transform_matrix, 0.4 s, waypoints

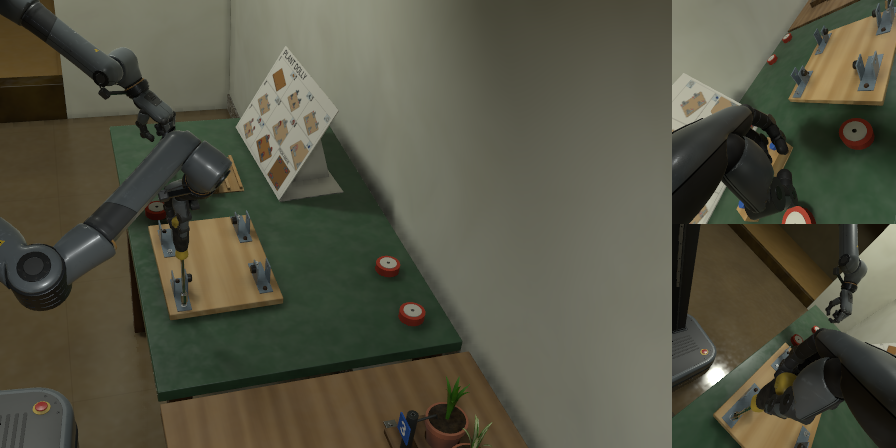R 530 -140 1046, 1 -2 -100, -34 94 -2, 24, tips 21 27 126, 25 67 126, 6 67 121, -14 43 56. L 494 372 946, 1 1 -100, -86 50 0, 8, tips 17 -29 107, 25 -64 109, 6 -44 75, -13 -40 67. Base. Camera 484 -1478 2022, 22 78 -58, 97 -20 9
right matrix: -0.940 -0.340 0.006 0.530 -0.340 0.940 -0.018 -0.140 0.001 -0.019 -1.000 1.046; gripper: 0.024; thumb: 0.021 0.027 0.126; index: 0.025 0.067 0.126; middle: 0.006 0.067 0.121; ring: -0.014 0.043 0.056
left matrix: -0.504 -0.864 0.008 0.494 -0.864 0.504 0.008 0.372 -0.011 -0.003 -1.000 0.946; gripper: 0.008; thumb: 0.017 -0.029 0.107; index: 0.025 -0.064 0.109; middle: 0.006 -0.044 0.075; ring: -0.013 -0.040 0.067
base: 0.000 0.000 0.000

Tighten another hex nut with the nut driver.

right matrix: -0.941 -0.339 0.005 0.532 -0.339 0.941 -0.019 -0.139 0.002 -0.019 -1.000 1.045; gripper: 0.009; thumb: 0.025 0.069 0.108; index: 0.023 0.043 0.117; middle: 0.006 0.049 0.113
left matrix: -0.504 -0.864 0.008 0.495 -0.864 0.504 0.008 0.373 -0.010 -0.003 -1.000 0.945; index: 0.026 -0.064 0.109
